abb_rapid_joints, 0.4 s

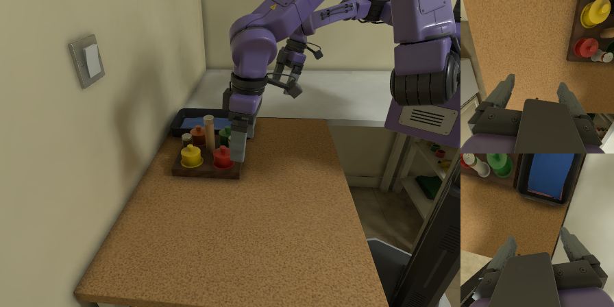R joints 103 19 82 96 -61 -81 43, 494 58 164, 17 26 -95, 84 -55 0, 92. L joints 163 -4 -50 122 38 -56 -24, 335 497 203, 8 3 -100, 41 -91 0, 90. Torso joints 727. Base. Camera 8 932 532, 54 -64 -55, -78 -63 -3
T_ROB_R: MoveAbsJ [103.3,18.8,81.9,95.6,-60.9,-80.5,42.8], vmax, fine, tool0;
T_ROB_R: g_MoveTo 91.8;
T_ROB_L: MoveAbsJ [163.4,-3.7,-50.1,121.7,38.4,-55.9,-24.4], vmax, fine, tool0;
T_ROB_L: g_MoveTo 89.8;
Set_torso [727.3];
Set_base [0.0,0.0,0.0];

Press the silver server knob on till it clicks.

Stop;
